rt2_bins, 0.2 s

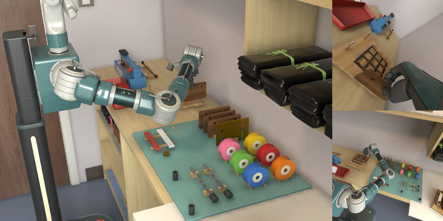R 612 76 121, 26 6 -96, 3 100 7, 7, tips 15 37 125, 24 59 125, 6 59 125, -10 43 56, -22 41 51. Base. Camera -57 -1569 833, 28 86 -43, 94 -33 -4

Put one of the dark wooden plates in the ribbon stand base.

0 124 164 129 130 128 126 255 128 128 128 128 128 128 128 128 128 128 128 128 128 128 128 128 128 128
